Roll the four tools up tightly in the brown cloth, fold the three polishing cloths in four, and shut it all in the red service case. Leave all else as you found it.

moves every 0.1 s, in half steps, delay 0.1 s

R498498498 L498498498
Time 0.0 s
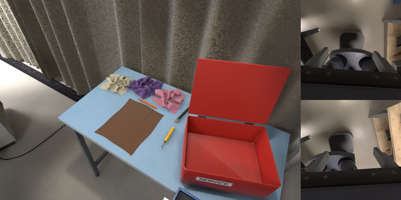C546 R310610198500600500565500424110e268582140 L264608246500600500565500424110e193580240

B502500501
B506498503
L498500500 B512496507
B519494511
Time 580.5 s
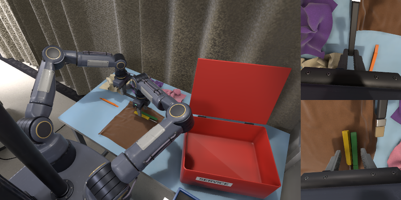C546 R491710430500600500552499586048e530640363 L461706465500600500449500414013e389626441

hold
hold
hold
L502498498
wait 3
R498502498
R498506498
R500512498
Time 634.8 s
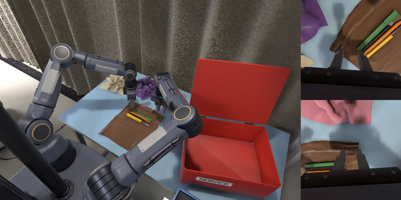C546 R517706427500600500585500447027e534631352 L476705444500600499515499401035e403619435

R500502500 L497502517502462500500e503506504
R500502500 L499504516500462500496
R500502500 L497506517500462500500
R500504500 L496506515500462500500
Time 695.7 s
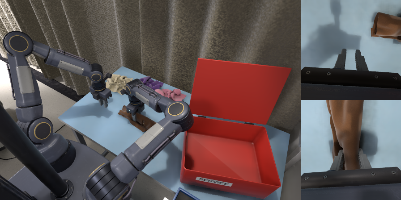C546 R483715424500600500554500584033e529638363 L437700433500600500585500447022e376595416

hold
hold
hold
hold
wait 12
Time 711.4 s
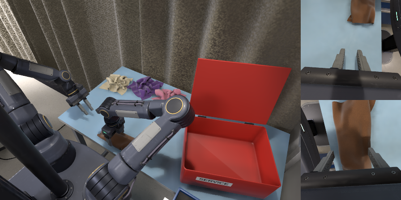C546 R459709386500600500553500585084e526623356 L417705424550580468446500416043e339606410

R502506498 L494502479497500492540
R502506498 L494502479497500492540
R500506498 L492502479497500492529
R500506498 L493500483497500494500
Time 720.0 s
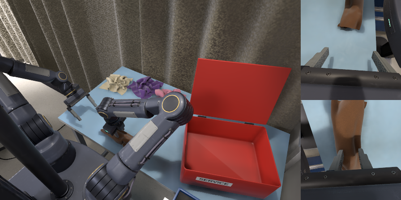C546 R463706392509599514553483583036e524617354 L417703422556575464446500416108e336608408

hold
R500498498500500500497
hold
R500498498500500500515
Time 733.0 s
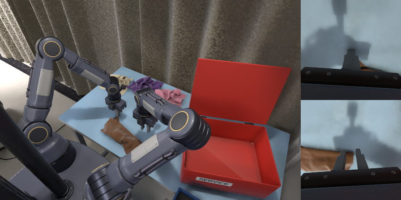C546 R496699391499600500585501447024e529607327 L455717430500600499585499447000e403601419

L506502511
L506502513
L507502515
L504502513
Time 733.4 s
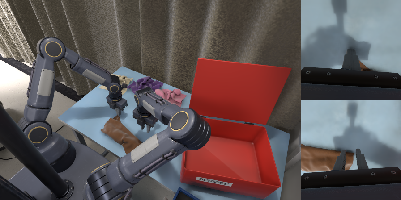C546 R496699391499600500585501447024e529607327 L456717432500600499585500447000e403602420

L504502513
L504502513
L507502515
L507502515
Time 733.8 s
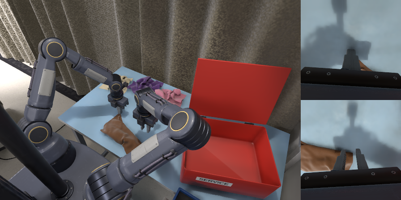C546 R496699391499600500585501447024e529607327 L458717435500600499585499447000e404604421

L506502513
L506502513
L506502513
L504502513
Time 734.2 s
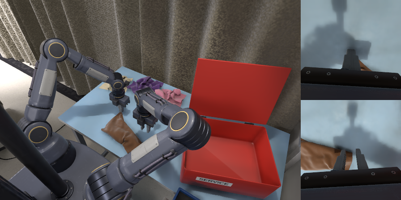C546 R496699391499600500585501447024e529607327 L460717438500600499585499447000e405605422

hold
hold
hold
hold
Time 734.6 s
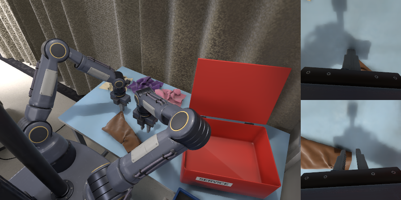C546 R496699391499600500585501447024e529607327 L460717440500600499585499447000e405605423

hold
hold
R495502497 L498500500
R491506495 L498496498502502500506
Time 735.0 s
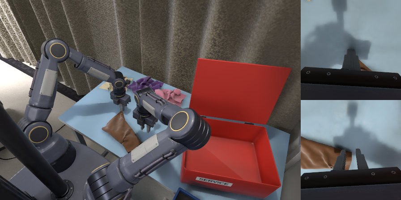C546 R496699391499600500585501447024e529607327 L460717440500600499585500447000e405605423

R487512494e506510509 L500492498
R483514493 L500490498502500500507
R482516491 L500488498
R480518491500500498500 L497488496500500500506
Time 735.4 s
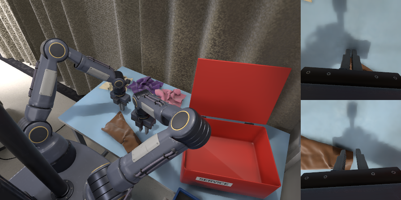C546 R494701390499600500585501447024e529609329 L460716440500600500584500446004e405605422

R480520491 L497488494
R480518491 L496490490500500500506
R484518493 L497492482
R484520493 L496496476502500500506
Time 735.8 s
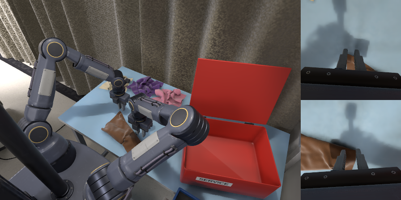C546 R490706388500600500585500447024e529609332 L460713438500600500584500446016e403603421

R486522492 L496496476
R484520493 L496498476
R489518494 L497500480
R491514495 L495504483
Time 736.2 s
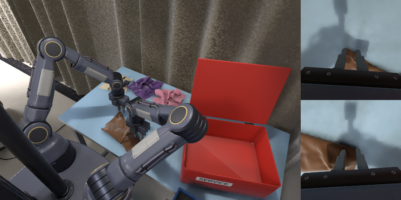C546 R487710387500600500585500447024e529611335 L460713434500600501584500446022e404601419

R495514497 L496506489
R497512496 L496510490
R498508498 L497510494
R498504498 L499506494
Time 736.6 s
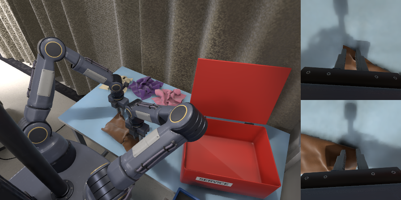C546 R487713387500600500585500447024e529612337 L459715432500600501584500446022e404601418

hold
hold
hold
hold
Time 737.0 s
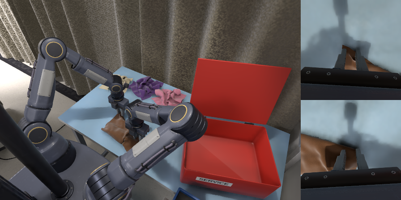C546 R487713387500600500585500447024e529612337 L459716431500600501584500446022e405601418

hold
L498498500
hold
hold
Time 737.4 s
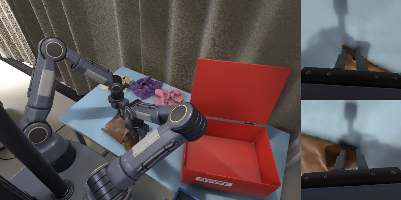C546 R487713387500600500585500447024e529612337 L459715432500600501584500446022e405601418

hold
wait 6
R498500498 L495500497498500500500
R495502497 L495500495
R493504495 L493500495
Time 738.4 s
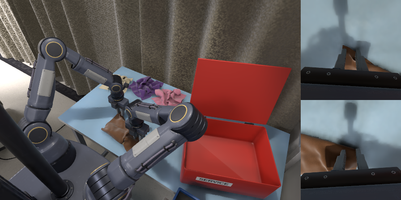C546 R487713387500600500585500447024e529612337 L459716431500600500584500446022e404601419

R493504495 L495500495
Re506508501
hold
hold
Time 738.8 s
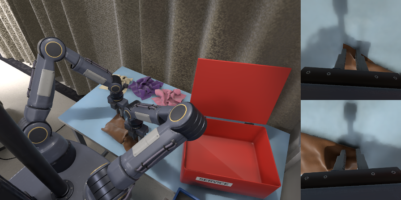C546 R486714386500600500585500447024e530613337 L458716431500600500584500446022e404601418

hold
hold
R498500500 L498500498
R498502498 L498502498
R498504498 L498504498
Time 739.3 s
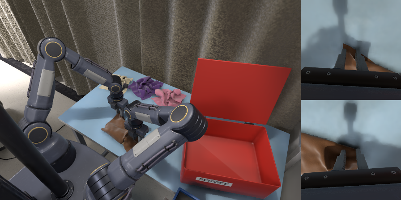C546 R486714386500600500585500447024e530613338 L458716431500600500584500446022e404601418

R500506498 L498506498
L500504498
R500504500 L500504498
R498504498 L500504498
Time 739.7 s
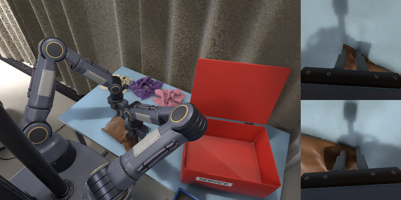C546 R486715386500600500585500447024e530614338 L458717431500600500584500446022e405602419

R498504498
R498504498500500500497 L498504498498500500497
hold
R500502500500500500497
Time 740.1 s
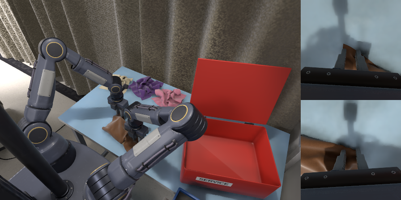C546 R486716386500600500585500447024e530614339 L458717431500600499584500446022e405602419

R500502498
R500502498
hold
R500504498
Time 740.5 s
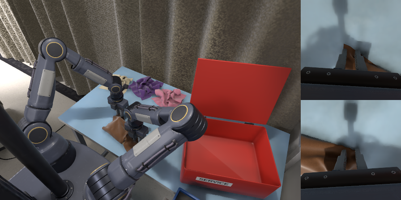C546 R486716386500600500585500447021e530614339 L458717431500600499584500446019e405602419

hold
hold
hold
hold
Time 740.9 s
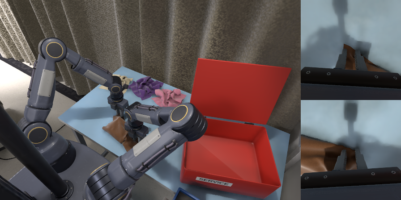C546 R486716386500600500585500447021e530614339 L458717431500600499584500446019e405602419

hold
hold
hold
hold
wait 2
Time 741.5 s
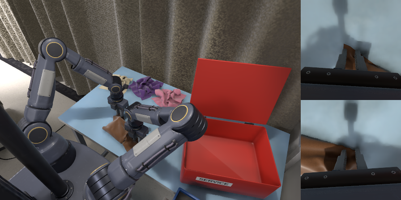C546 R486716386500600500585500447021e530614339 L458717431500600499584500446019e405602419

hold
hold
hold
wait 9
R500504498
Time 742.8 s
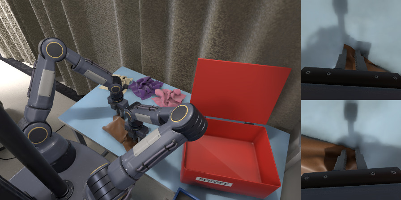C546 R486716386500600500585500447021e530614339 L458717431500600499584500446019e405602419

hold
hold
hold
hold
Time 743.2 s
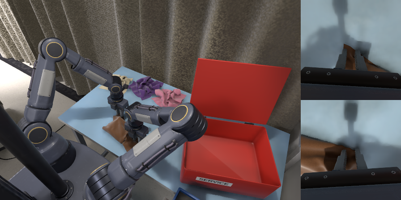C546 R486716386500600500585500447021e530614339 L458717431500600499584500446019e405602419

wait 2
R500502498
hold
R500504498
hold
